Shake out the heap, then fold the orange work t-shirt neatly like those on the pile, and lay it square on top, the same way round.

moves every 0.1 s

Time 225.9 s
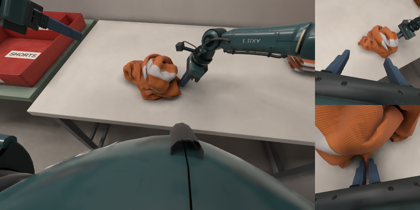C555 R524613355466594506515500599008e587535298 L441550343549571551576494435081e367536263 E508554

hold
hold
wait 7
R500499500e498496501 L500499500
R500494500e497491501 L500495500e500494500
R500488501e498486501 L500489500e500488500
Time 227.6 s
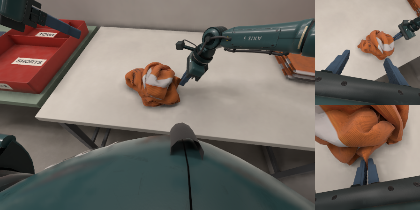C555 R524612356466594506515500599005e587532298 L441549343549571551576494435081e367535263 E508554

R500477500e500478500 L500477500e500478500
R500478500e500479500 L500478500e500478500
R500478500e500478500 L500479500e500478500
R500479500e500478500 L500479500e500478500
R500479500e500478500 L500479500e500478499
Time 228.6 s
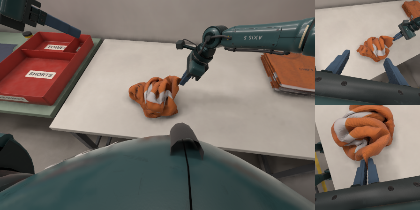C555 R524611355466594506515500599005e587533298 L441548343549571551576494435081e367536264 E508554

R500481500e500481500 L500481500e500480499
R500484500e499482501 L500483500e500480498
R500489500e499486501 L500488500e499484498
R500495500
hold
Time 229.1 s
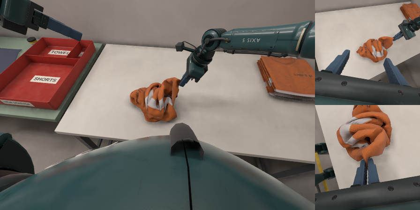C555 R524613356466594506515500599005e587534299 L441550344549571551576494435081e367536263 E508554

hold
hold
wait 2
R500499500
hold
E499492
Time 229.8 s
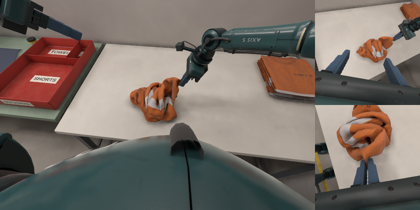C555 R524613355466594506515500599005e587534298 L441550344549571551576494435081e367536263 E508554

E495468
E489435
E484407
E482394
E483403
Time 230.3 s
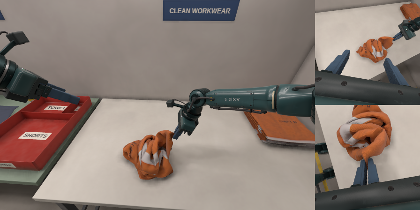C533 R516621354466594503509500600005e583542301 L434558337546571554580494440081e365544252 E505532

E488432
hold
hold
hold
hold
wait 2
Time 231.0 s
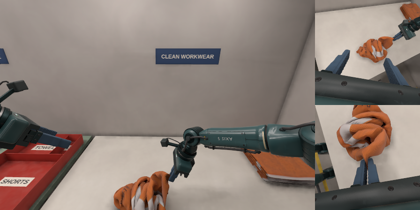C522 R512625354466594502506500600005e580545303 L431562335544571555582494442081e365548248 E503522

R499494500500501500500
R497488501500502501500
R496480502501503503500
R495475502501503504500
R493468502501504505500
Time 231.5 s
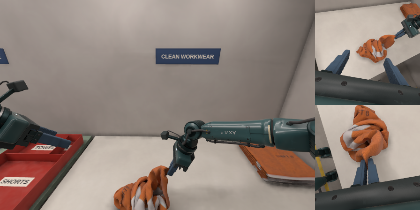C522 R510615355462592505510499599005e582542302 L431562335544571555582494442081e364548248 E503522

R491461503501504506500
R490456503501505507500
R490452503501506507500
R490450504502506507500e505478493
R490450504502506507500e504477492
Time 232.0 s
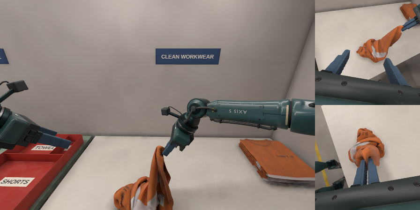C522 R505591357452587512520498598005e585533299 L431562335544571555582494442081e364548248 E503522

R491450503502506508500
R492450503501506508500
R493449504501506507500
R493450504502507507500
R493449503502507508500
